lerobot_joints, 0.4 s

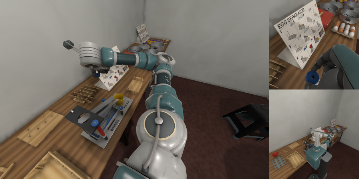R joints 75 81 -57 128 -127 108 -55, 466 -380 316, 44 7 -89, 13 -99 -1, 13, tips 15 27 124, 15 67 125, 6 44 65, -10 43 58, -22 42 52. Torso joints 742. Base. Head -65 45. Camera 85 -80 626, 30 -64 -71, -91 -42 0
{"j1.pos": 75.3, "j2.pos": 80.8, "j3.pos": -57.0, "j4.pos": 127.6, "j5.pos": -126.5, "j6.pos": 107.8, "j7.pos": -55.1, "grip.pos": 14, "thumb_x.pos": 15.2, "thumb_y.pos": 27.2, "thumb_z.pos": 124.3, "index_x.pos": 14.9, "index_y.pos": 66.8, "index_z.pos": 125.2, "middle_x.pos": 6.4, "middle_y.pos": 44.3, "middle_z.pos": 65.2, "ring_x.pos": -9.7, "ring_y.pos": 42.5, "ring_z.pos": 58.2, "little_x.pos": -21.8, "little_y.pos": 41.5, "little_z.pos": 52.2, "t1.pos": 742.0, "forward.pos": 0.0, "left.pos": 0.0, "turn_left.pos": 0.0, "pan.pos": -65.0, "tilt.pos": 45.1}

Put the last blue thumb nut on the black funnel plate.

{"j1.pos": 82.9, "j2.pos": 66.8, "j3.pos": -61.2, "j4.pos": 126.3, "j5.pos": -118.0, "j6.pos": 114.8, "j7.pos": -48.1, "grip.pos": 0, "thumb_x.pos": 15.9, "thumb_y.pos": 33.9, "thumb_z.pos": 123.1, "index_x.pos": 16.2, "index_y.pos": 60.0, "index_z.pos": 124.3, "middle_x.pos": 6.3, "middle_y.pos": 44.5, "middle_z.pos": 64.7, "ring_x.pos": -10.7, "ring_y.pos": 42.5, "ring_z.pos": 57.2, "little_x.pos": -21.3, "little_y.pos": 41.5, "little_z.pos": 51.9, "t1.pos": 741.5, "forward.pos": 0.1, "left.pos": 0.0, "turn_left.pos": 0.0, "pan.pos": -65.0, "tilt.pos": 45.1}
